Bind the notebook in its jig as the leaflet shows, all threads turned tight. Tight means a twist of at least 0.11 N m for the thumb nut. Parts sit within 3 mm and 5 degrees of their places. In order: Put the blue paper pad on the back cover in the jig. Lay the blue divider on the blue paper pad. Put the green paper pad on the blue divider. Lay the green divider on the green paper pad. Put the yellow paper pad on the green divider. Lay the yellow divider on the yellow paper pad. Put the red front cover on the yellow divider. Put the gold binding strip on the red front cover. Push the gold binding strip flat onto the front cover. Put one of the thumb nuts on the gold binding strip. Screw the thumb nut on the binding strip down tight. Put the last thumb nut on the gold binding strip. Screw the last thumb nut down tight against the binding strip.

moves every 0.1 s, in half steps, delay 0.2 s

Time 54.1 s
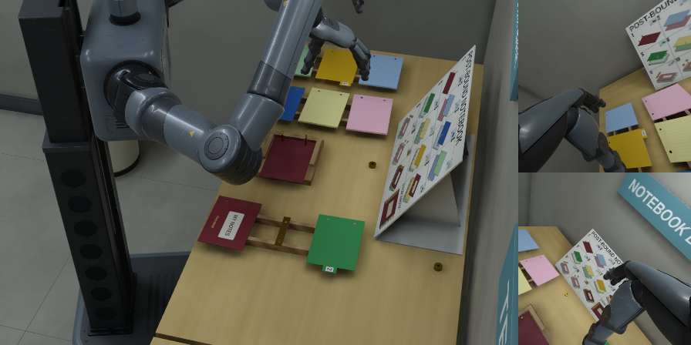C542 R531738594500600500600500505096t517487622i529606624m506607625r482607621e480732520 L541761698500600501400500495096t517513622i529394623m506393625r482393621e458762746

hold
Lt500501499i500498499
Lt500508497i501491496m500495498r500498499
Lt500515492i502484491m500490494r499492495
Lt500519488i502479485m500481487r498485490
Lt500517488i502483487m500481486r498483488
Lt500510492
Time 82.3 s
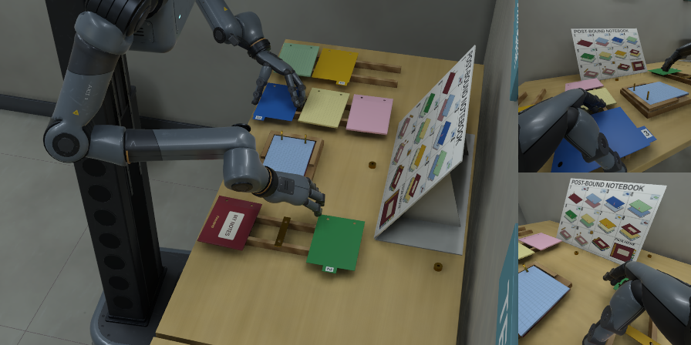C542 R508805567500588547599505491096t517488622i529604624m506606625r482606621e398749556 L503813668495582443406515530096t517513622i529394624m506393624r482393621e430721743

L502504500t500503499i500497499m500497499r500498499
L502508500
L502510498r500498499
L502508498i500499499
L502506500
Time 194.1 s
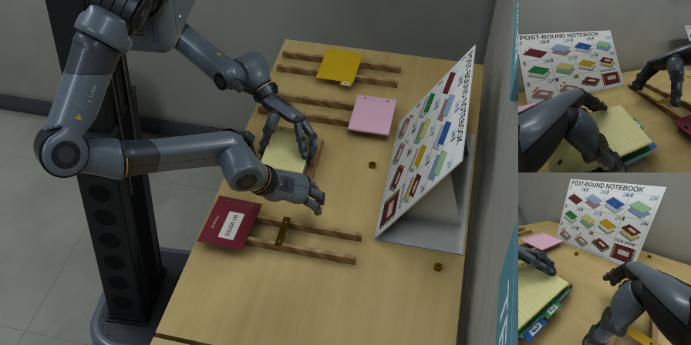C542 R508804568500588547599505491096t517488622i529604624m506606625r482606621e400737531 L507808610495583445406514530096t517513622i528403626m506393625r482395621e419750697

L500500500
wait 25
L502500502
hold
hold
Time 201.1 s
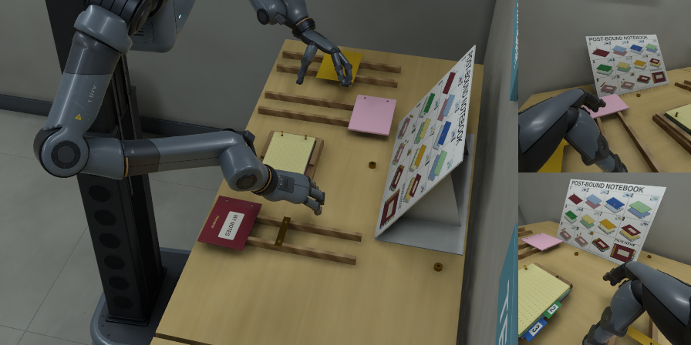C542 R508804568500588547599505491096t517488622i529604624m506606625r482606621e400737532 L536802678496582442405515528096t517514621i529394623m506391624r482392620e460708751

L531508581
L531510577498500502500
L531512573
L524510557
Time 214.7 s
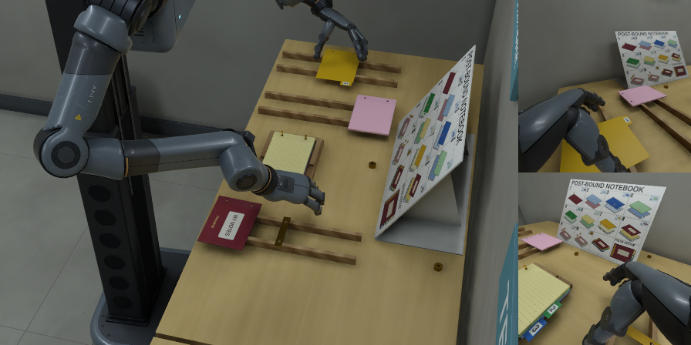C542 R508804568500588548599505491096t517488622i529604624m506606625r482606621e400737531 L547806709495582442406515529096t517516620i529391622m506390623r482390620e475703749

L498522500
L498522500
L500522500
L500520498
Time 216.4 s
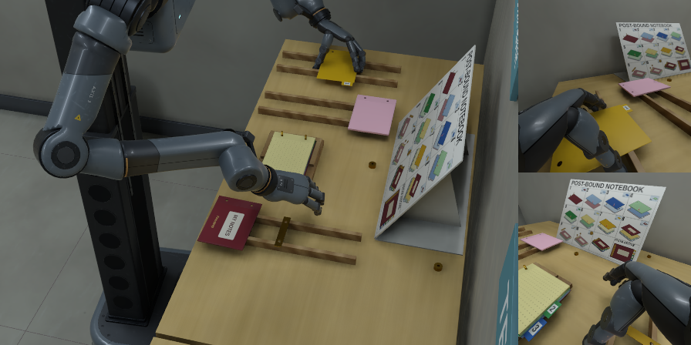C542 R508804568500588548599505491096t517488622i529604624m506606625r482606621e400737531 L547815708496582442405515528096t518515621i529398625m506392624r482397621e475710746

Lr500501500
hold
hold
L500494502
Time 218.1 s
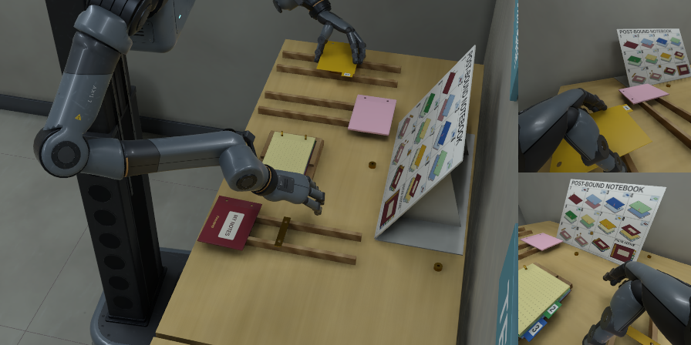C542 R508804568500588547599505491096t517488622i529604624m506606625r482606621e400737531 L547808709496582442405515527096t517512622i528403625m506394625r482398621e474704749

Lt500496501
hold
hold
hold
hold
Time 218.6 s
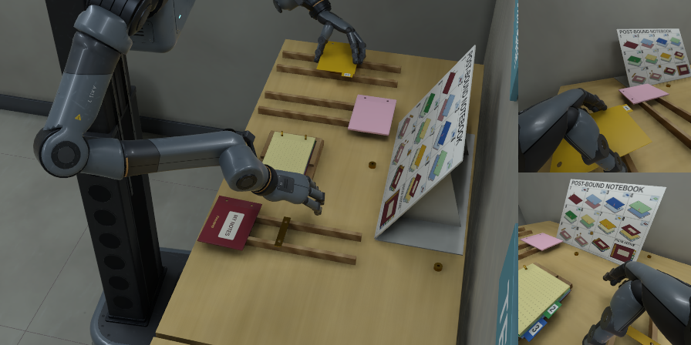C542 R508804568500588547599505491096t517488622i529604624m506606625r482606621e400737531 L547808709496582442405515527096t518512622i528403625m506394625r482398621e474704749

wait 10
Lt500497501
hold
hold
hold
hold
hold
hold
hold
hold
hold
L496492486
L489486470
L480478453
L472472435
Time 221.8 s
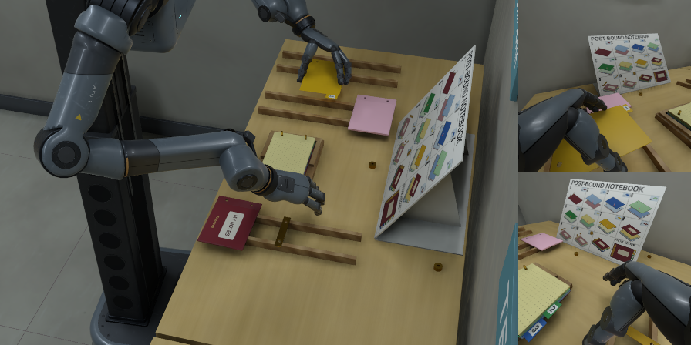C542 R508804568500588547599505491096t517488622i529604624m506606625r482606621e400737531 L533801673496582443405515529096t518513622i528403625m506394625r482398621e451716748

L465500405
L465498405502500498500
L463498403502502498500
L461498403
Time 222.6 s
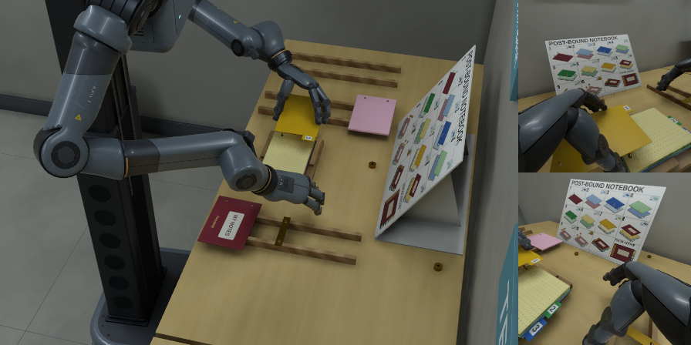C542 R508804568500588547599505491096t517488622i529604624m506606625r482606621e400737532 L515801629496584446406515530096t518513622i528403625m506394625r482398621e421747710

L478514443502502500500
L484518457
L489520466e499506476
L491518476e506506492
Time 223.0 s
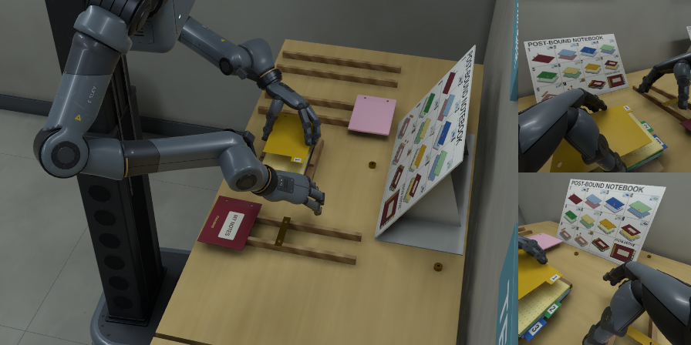C542 R508804568500588548599505491096t517488622i529604624m506606625r482606621e400737532 L509803615496585447406515531096t518513622i528403625m506394625r482398621e418749699

L496510488e506504500
L500504498e502500502
Le500498502
hold
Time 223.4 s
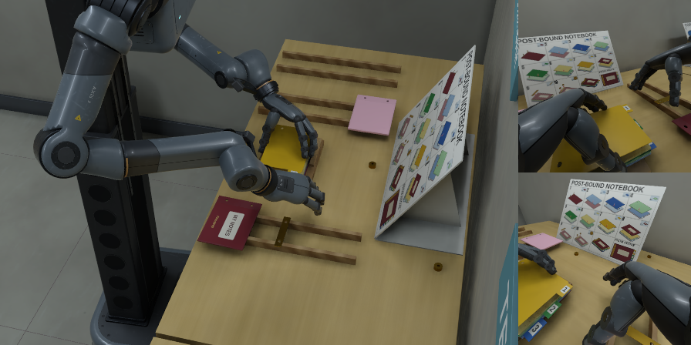C542 R508804568500588548599505491096t517488622i529604624m506606625r482606621e400737531 L508806610496585447406515531096t518513622i528403625m506394625r482398621e418750696

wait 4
Lt499497501r500502501
hold
hold
Lr500501500
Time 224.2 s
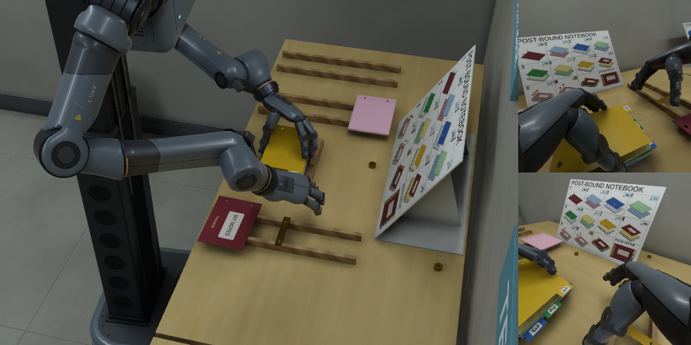C542 R508804568500588548599505491096t517488622i529604624m506606625r482606621e400737531 L508807610496585447406515531096t518513622i528403625m506394625r482398621e418750696

hold
hold
hold
hold
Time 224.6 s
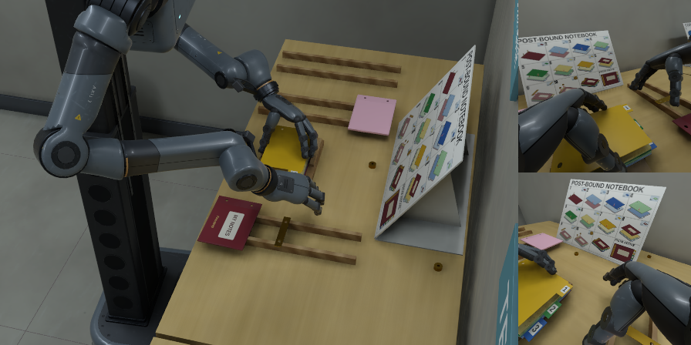C542 R508804568500588548599505491096t517488622i529604624m506606625r482606621e400737531 L508807610496585447406515531096t517513622i528403625m506394625r482398621e418750696

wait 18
L502502500500498500500
L500504500
L500506500
L500508500
L500508500
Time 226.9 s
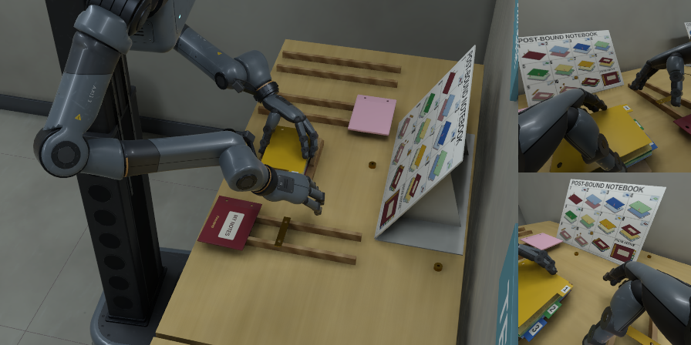C542 R508804568500588548599505491096t517488622i529604624m506606625r482606621e400737531 L508807610496585447406515531096t517513622i528403625m506394625r482398621e418750695

L500506500
hold
Lt501496502
hold
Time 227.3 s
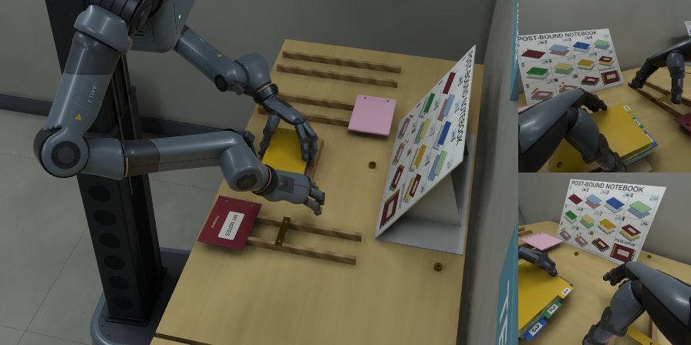C542 R508804568500588548599505491096t517488622i529604624m506606625r482606621e400737532 L508809610496585447406515531096t517513622i528403625m506394625r482397621e418750695

hold
hold
hold
hold
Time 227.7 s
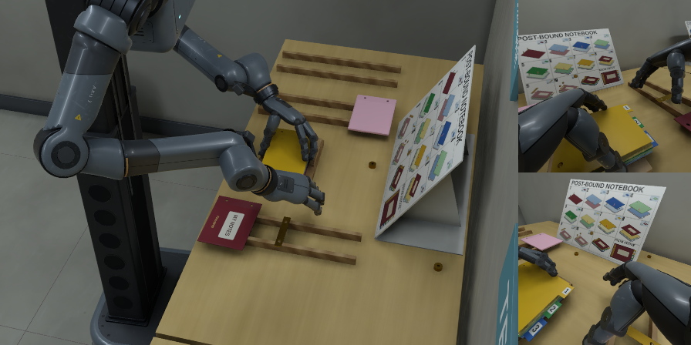C542 R508804568500588548599505491096t517488622i529604624m506606625r482606621e400737532 L508809610496585447406515531096t518513622i528403625m506394625r482397621e418750695

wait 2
Lt499496501
hold
Rt500503501i500499500m500497500r500498500
R492498498500502500500t500498499i500504498m500503499r500502499 L500502500
R478498497502504498500 L500504500
R456496492504508492500 L500504500
R429494486504512486500 Lt499496501
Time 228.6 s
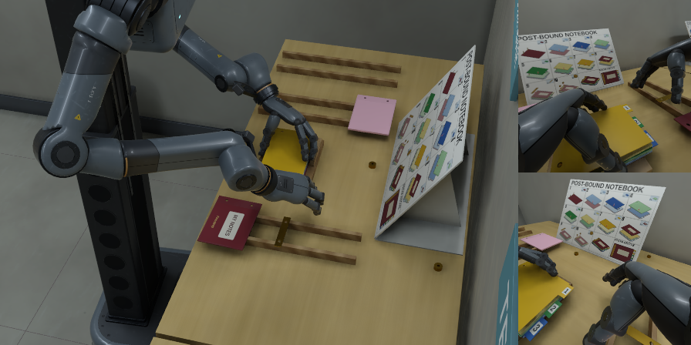C542 R507804568501588548599504490096t517488622i529602625m506606624r482606621e397736532 L508809610496585447406515531096t518513622i528403625m506394625r482397621e418750695

R411494485505516484500 Lt499498501m500501500r500501500
R405498485507518482500 Lt500501500m500499500r500499500
R409502485505516484500 L500492500i500499500r500499500
R415508485506514486500 L500478500t501503499i500497500m500497499r500497500e498498510
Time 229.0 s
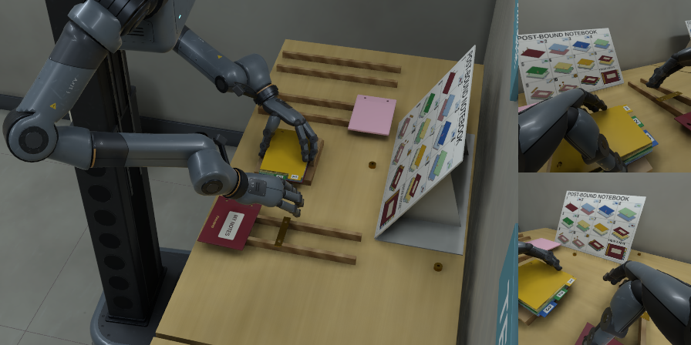C542 R494803565512586550598496482096t517486621i529603624m506609624r482608620e383729537 L508809610496585447406515531096t518513622i528403625m506394625r482397621e418750695

R433512486504510490500 L504462506t500503499i500496499m500496498r500496500e505498522
R456514492504506494500 L510450514i500496499r500497500
R476510497502502496500 L523454533502504504500t499499500i500496499m500499500r500499500
L542470559506508510500t499497501i500496499m500502501r500501500
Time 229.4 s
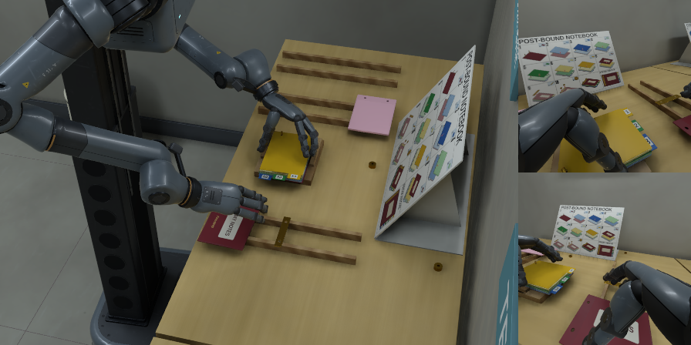C542 R477803562527582551595486471096t517486621i529603624m506609624r482608620e371716540 L508805610496585447406515530096t518516621i528400625m506391624r482394621e419750697

L555484574508510512500t499496502m500504502
R502500502 L561492582508510512500
L559496582506510510500
L555498576506508510500t500499500
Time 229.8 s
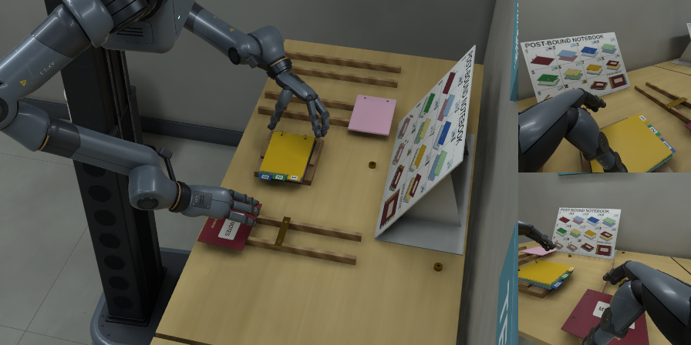C542 R474805562529581551594485470096t517486621i529603624m506609624r482608620e370714539 L516797622489587451407508535096t517514621i529395624m506392624r482394621e430749711

L551504570506508510500
L546510566506508508500
L540512559506504506500
L529510541504502504500
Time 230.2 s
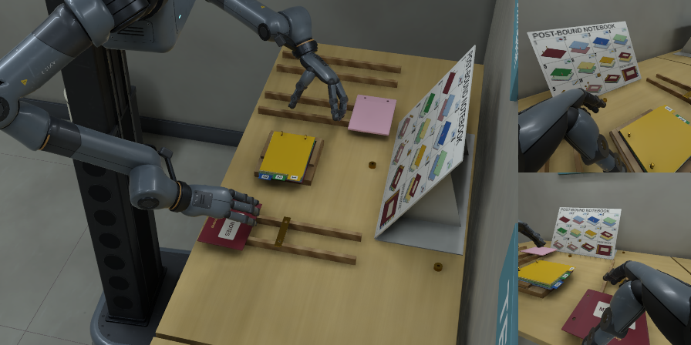C542 R474805562529581551594485470096t517486621i529603624m506609624r482608620e371714539 L528797639479588457409499542096t517512622i529395624m506393625r482394621e447743727

L515506521
L504502506
L500500500500500500500
hold
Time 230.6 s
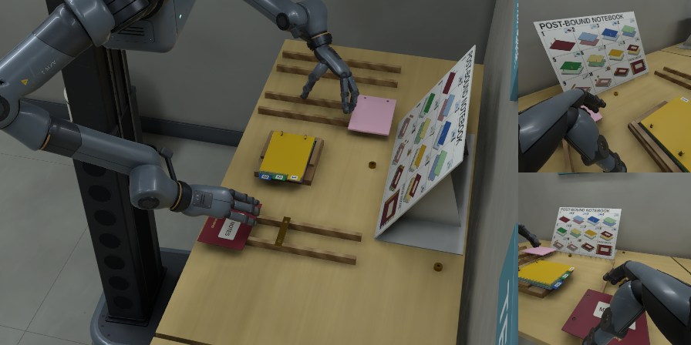C542 R474805562529581551594485471096t517486621i529604624m506609624r482608620e370714539 L534799648475588460410495544096t517512622i529395624m506393625r482394621e454738732

hold
hold
hold
hold
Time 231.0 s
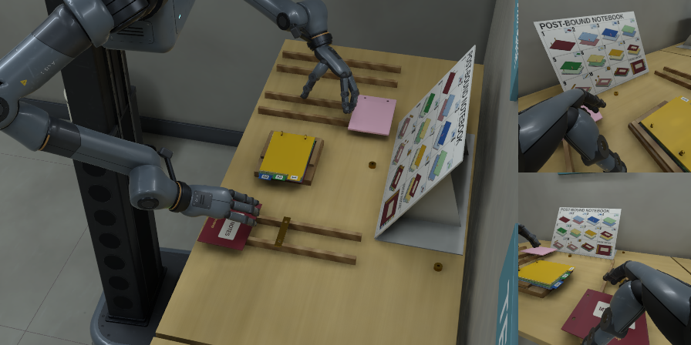C542 R474805562529581551594485470096t517486621i529604624m506609624r482608620e370714539 L534799649475588460410495544096t517512622i529395624m506393625r482394621e454738732

hold
hold
hold
hold
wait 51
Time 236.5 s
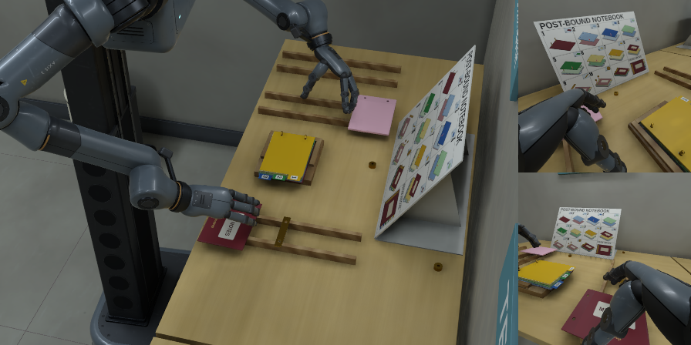C542 R474805562529581551594485470096t517486621i529605624m506609624r482608620e370714539 L534799648475588460410495544096t517512622i529395624m506393625r482394621e454738732

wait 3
R502510502t500498499i500504498m500501499r500502499
R504522504498498500500
R504526502
R504524500m500501500
R500524500
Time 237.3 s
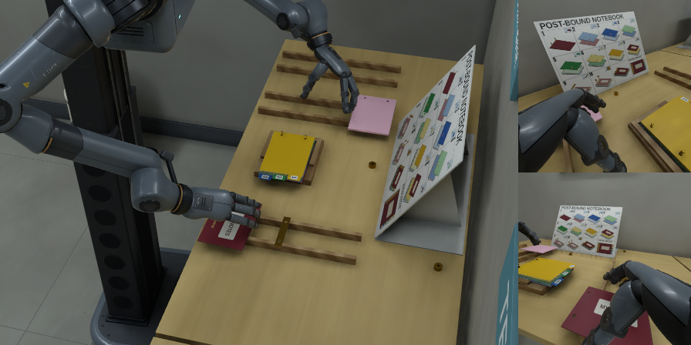C542 R475808562529581551595485471096t517484620i529605624m506610623r482610619e372717539 L534799648475588460410495544096t517512622i529395624m506393625r482394621e454738732

R500520500
R500520500
R500518502
hold
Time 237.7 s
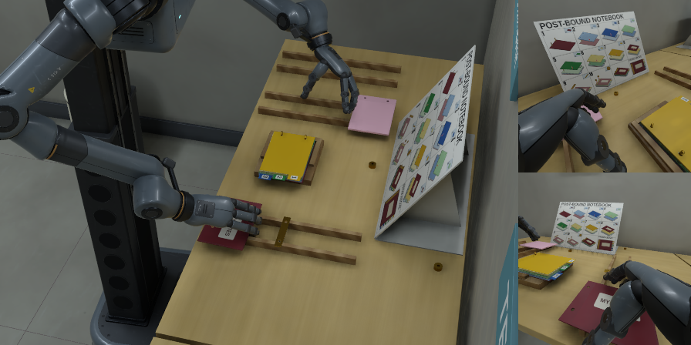C542 R475813562529581551595485471096t517484620i529605624m506610623r482610619e374720539 L534799648475588460410495544096t517512622i529395624m506393625r482394621e454738732

R500502500
Rt500502501i500497501m500497501r500498501
Rt500507503i500495501m500495501r501493502
Rt500509503m500495501r501491502
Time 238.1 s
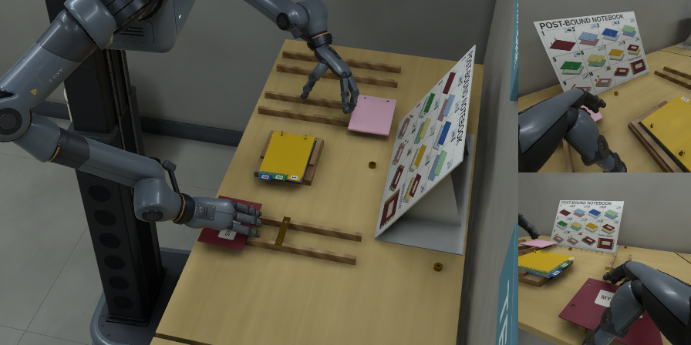C542 R475814562529581551595485471096t517484620i529604624m506610623r482610619e375720539 L534799649475588460410495544096t517512622i529395624m506393625r482394621e454738732

Rt500503502m500496501r500497501
Rt500499500m500500501r500499500
Rt500502500i500503499m500499500r500499501
Rt500504501
Rm500499500
Rt499507503i500499499m500494501r500499500
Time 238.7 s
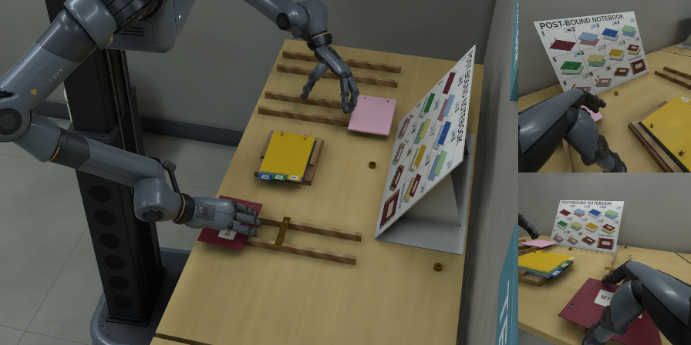C542 R475814562528581551595485471096t517488622i528595627m506607624r482605621e375720539 L534799648475588460410495544096t517512622i529395624m506393625r482394621e454738732

Ri500499499
Ri500500498
R500494500i500503498
R500486500t499507502
R500480500i500501499
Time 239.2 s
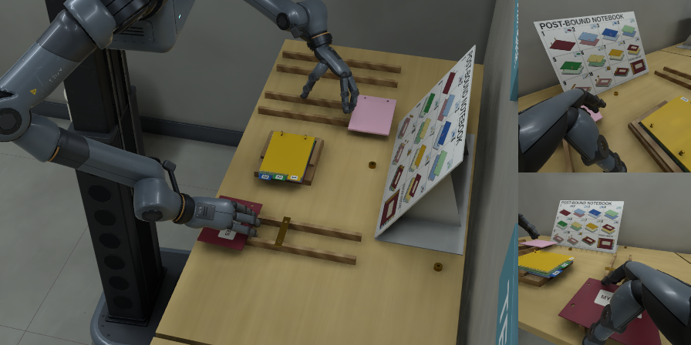C542 R475814562528581551595485471096t517488622i528593627m506607624r482605621e374720539 L534799649475588460410495544096t517512622i529395624m506393625r482394621e454738732

R500478500
R500476500
R500476500
R500486500
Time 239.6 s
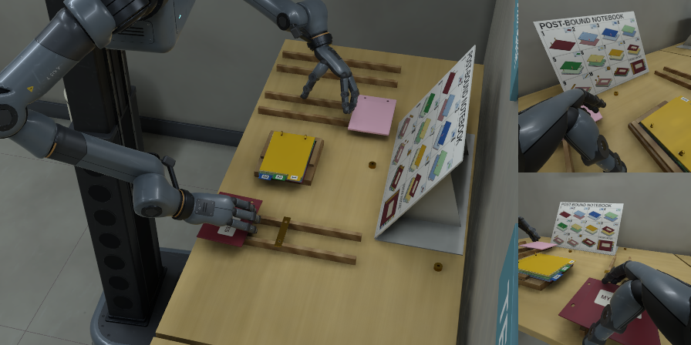C542 R475811562528581551595485471096t517488622i528594625m506607624r482605621e373718539 L534799648475588460410495544096t517512622i529395624m506393625r482394621e454738732

R500496500
hold
hold
hold
hold
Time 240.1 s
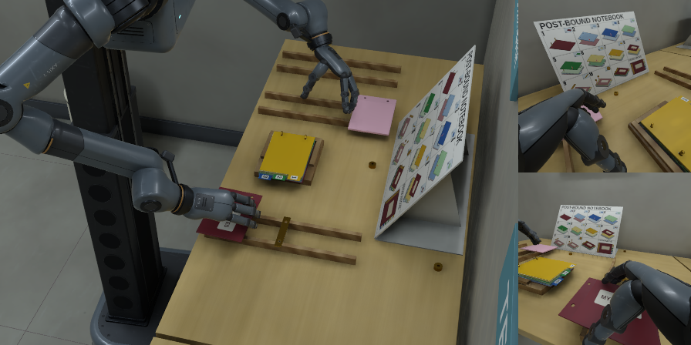C542 R475807562528581551595485471096t517488622i528594625m506607624r482605621e372716540 L534799648475588460410495544096t517512622i529395624m506393625r482394621e454738732

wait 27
R506492510
R515484523
R528476543500498500500
R538472559
R549478572498498500500
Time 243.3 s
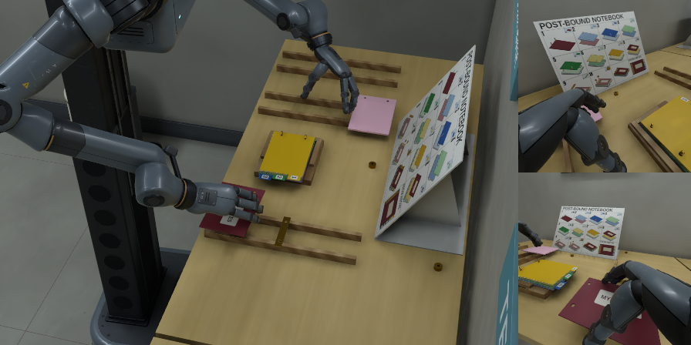C542 R477805566528581551595485471096t517488622i528594625m506607624r482605621e371717542 L534799648475588460410495544096t517512622i529395624m506393625r482394621e454738732

R553488580498496500500
R557494582498496500500
R557496582498496500500
R557496580498494500500
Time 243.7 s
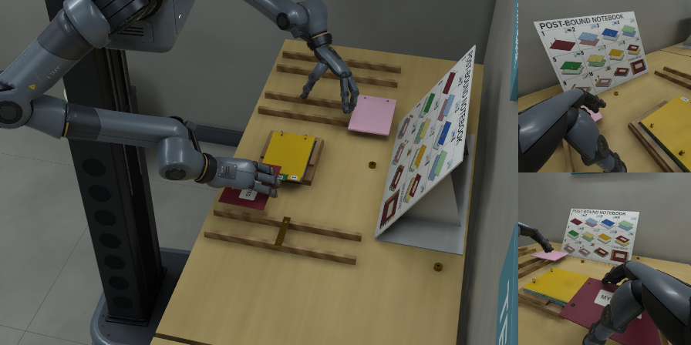C542 R489802584527582550595485474096t517488622i528594625m506607624r482605621e373731563 L534799649475588460410495544096t517512622i529395624m506393625r482394621e454738732

R555498580
R551500576498496500500e542536551
R543502571498496500500e539530527
R530504557e531522519
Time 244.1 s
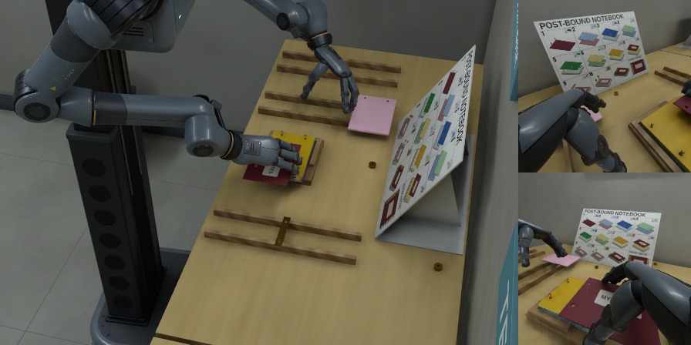C542 R500802599525583550596485476096t517488622i528594625m506607624r482605621e379739576 L534799648475588460410495544096t517512622i529395624m506393625r482394621e454738732

R520506543e523514517
R513508534e517508517
R507510528
R503506516
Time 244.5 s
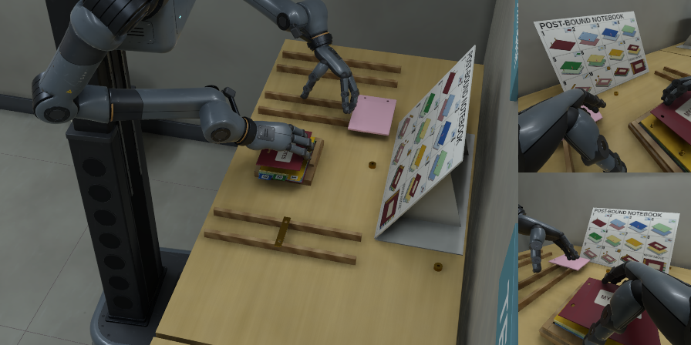C542 R506803611524583549596485478096t517488622i528594625m506607624r482605621e387744583 L534799648475588460410495544096t517512622i529395624m506393625r482394621e454738732

hold
L500500500
hold
hold
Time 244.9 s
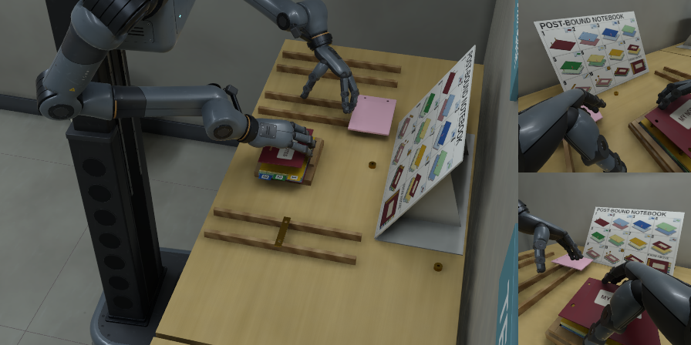C542 R507804613524583549596485478096t517488622i528594625m506607624r482605621e388744584 L534799649475588460410495544096t517512622i529395624m506393625r482394621e454738732

R500500500
hold
hold
hold
hold
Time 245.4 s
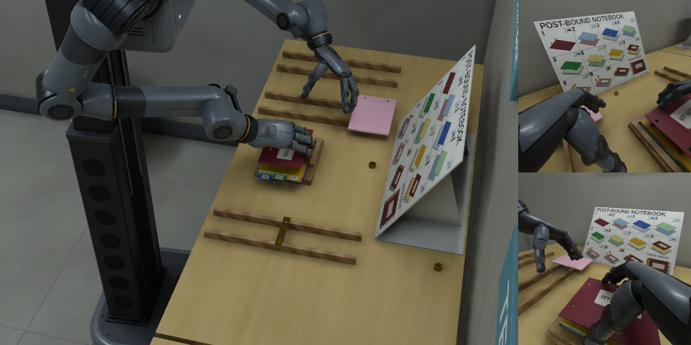C542 R506804613524583549596485478096t517488622i528594625m506607624r482605621e388744584 L534799649475588460410495544096t517512622i529395624m506393625r482394621e454738732

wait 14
Rt500506502r500498501
hold
R502504502
R504506504
R506506504
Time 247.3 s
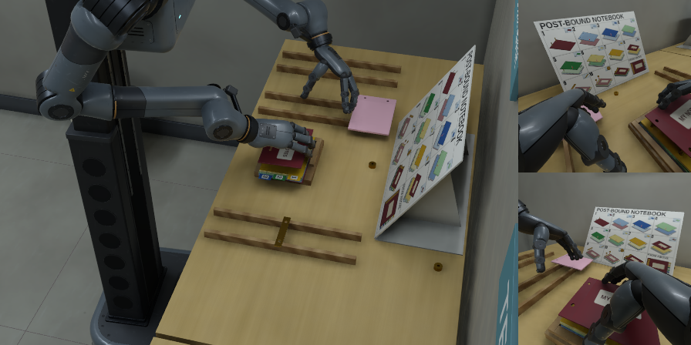C542 R507804613524583550596485478096t517487622i528594625m506607624r482605621e388744584 L534799649475588460410495544096t517512622i529395624m506393625r482394621e454738732

R506506502
hold
hold
hold
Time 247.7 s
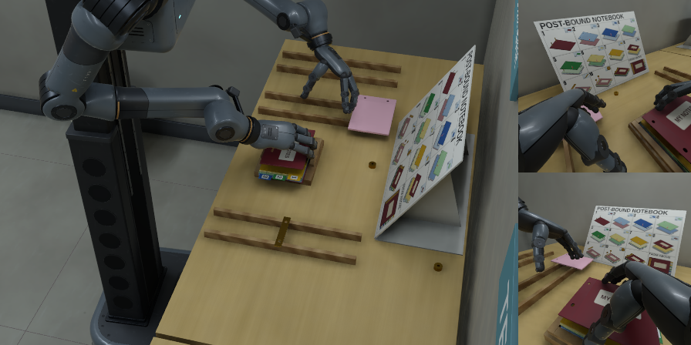C542 R508806614524583550596485478096t517487622i528594625m506607624r482605621e389745585 L534799649475588460410495544096t517512622i529395624m506393625r482394621e454738732

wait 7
Rt499507502r500499500
hold
hold
hold
hold
hold
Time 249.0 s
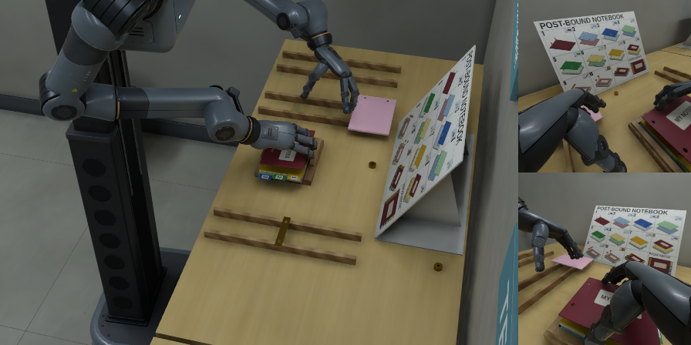C542 R508806614524583550596485478096t517488622i528594625m506607624r482605621e389745585 L534799649475588460410495544096t517512622i529395624m506393625r482394621e454738732

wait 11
R500502500
R500506500
R500508500
R500506500
R500506500
R500506500
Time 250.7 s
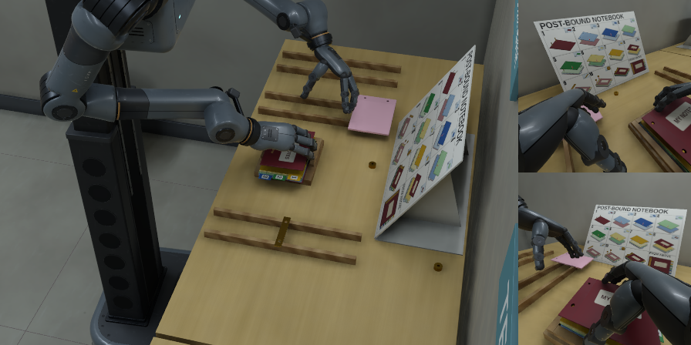C542 R508807614524583550596485478096t517488622i528594625m506607624r482605621e390745585 L534799649475588460410495544096t517512622i529395624m506393625r482394621e454738732

hold
hold
hold
hold
